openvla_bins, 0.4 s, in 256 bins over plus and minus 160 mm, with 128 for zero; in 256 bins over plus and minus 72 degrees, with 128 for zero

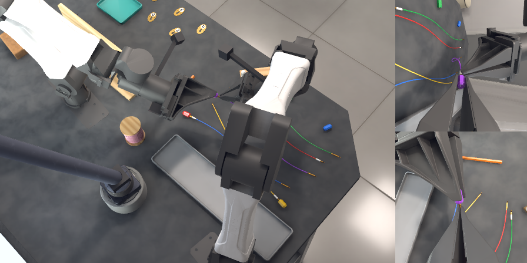R 59 -79 1101, -52 22 82, 30 -86 41, 2. L 29 -88 1106, 91 39 16, 19 -4 -98, 11. Camera 1073, -9 -45 -89

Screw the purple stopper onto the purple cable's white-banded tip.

128 128 128 128 128 128 0 128 128 128 138 132 130 124
